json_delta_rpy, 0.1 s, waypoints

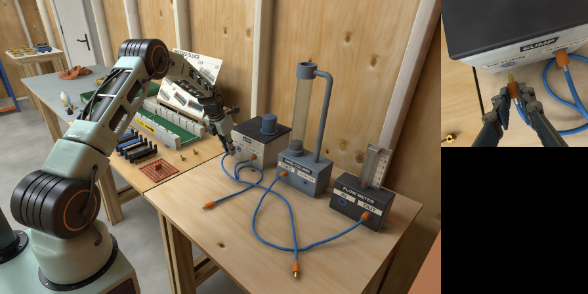R 687 241 66, 35 -1 -94, 0 -100 1, 17. Base. Camera -15 -490 670, 58 64 -50, 74 -67 -2

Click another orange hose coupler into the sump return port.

{"arm": {"position": {"x": 6.1, "y": -1.7, "z": -0.3}, "rotation": {"roll": 0.0, "pitch": 0.1, "yaw": 0.0}, "grip": 0.00}, "base": {"forward": 0.0, "left": 0.3, "turn_left": 0.0}}
